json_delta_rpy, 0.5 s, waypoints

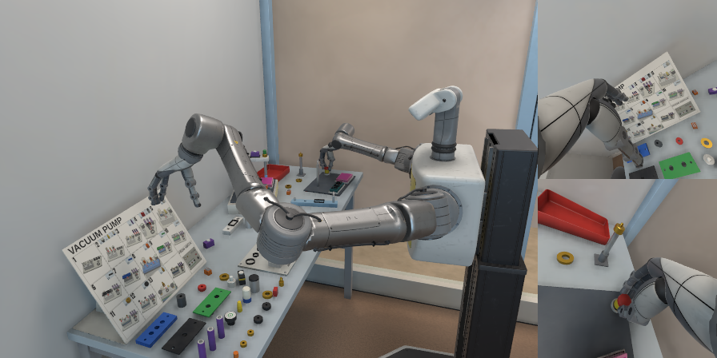R 542 -803 828, 2 -1 -100, 78 -63 2, 20, tips 15 31 134, 26 67 135, 7 68 135, -11 46 60. L 743 300 1113, 0 0 -100, -100 0 0, 104, tips 9 10 133, 25 -112 135, 6 -113 135, -11 -113 131. Base. Camera 145 1240 1583, 31 -88 -36, -95 -31 -5

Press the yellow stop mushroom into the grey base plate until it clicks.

{"right": {"position": {"x": 0.0, "y": 0.0, "z": -6.0}, "rotation": {"roll": 0.1, "pitch": 0.1, "yaw": 0.0}, "grip": 0.05, "thumb": {"thumb_x": 3.0, "thumb_y": 35.8, "thumb_z": -14.9}, "index": {"index_x": -3.1, "index_y": -17.6, "index_z": -6.8}, "middle": {"middle_x": -2.0, "middle_y": -19.0, "middle_z": -10.0}, "ring": {"ring_x": 0.0, "ring_y": -0.8, "ring_z": 0.7}}, "left": {"position": {"x": 0.0, "y": 0.5, "z": -0.1}}, "base": {"forward": 0.0, "left": -0.2, "turn_left": 0.0}}
